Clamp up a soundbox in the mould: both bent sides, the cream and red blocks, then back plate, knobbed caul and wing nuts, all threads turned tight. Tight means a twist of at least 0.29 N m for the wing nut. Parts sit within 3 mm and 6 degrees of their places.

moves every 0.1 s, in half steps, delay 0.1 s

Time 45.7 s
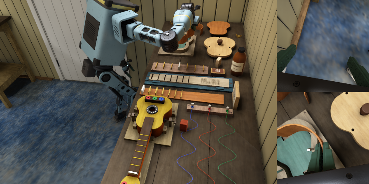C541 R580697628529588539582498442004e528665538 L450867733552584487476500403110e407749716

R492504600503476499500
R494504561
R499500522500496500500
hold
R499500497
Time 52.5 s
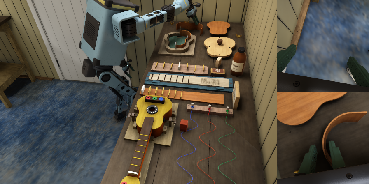C541 R603725701545587479460499408027e536672648 L450867734552584487476500403110e406750716

hold
R500500500
R500500500500500500473
R500500500
hold
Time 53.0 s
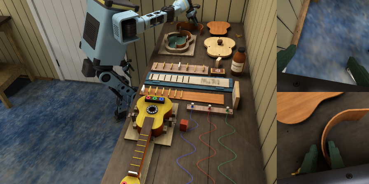C541 R602727701545587479460499408017e536673648 L450867733553584487476500403110e406750716

hold
hold
hold
R500460500
R500418500
R500396500
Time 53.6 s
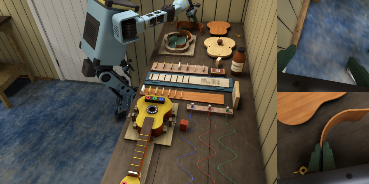C541 R603721701545587479460499408003e536672648 L450868734552584487476500403110e406750716

R497402497
R486410492500498500500
R479422484500492500500
R476446480500480500500
R474470479499470502500
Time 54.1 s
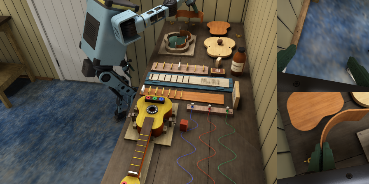C541 R600698699546587482464499407003e540659642 L450867734553584487476500403110e406750716

R471488478499466502500
R466494478500464500500
R461500474500462500500
R460504473499464502500
R458504472499464502500
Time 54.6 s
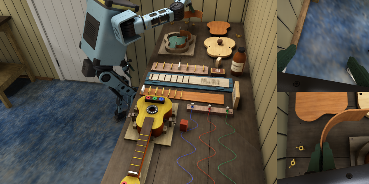C541 R591695693550587498496499400003e549658621 L450867733553584487476500403110e406750716

R457504474499462502500
R458502472499462502500
R458502472499464502500
R458502472502464501500
R456504471500464500500e501502439
